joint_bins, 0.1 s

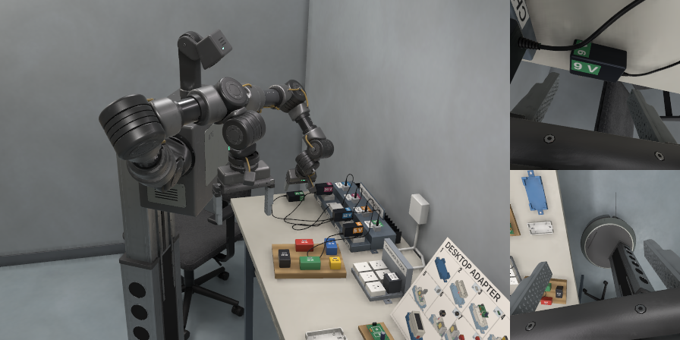R joints 160 53 -123 136 -81 45 -145, 330 -350 500, 0 0 -100, -77 -64 0, 110. L joints 61 74 -109 101 -79 -34 68, 218 646 67, -30 50 -81, -86 -51 0, 82. Torso joints 853. Base. Camera 716 -1465 1179, -28 86 -43, 95 31 1

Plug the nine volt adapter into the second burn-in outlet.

128 128 128 128 128 128 128 255 127 127 128 126 130 128 127 189 128 128 128 128
